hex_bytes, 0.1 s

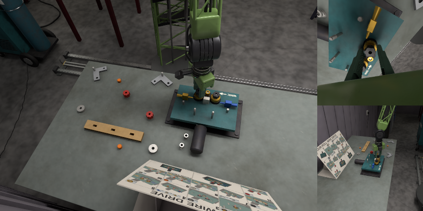R 94 708 504, 0 100 0, -37 0 93, 34. Base. Camera 1648, -8 84 54, 100 10 0

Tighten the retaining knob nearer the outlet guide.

8008008008017FF60FAC1800800800
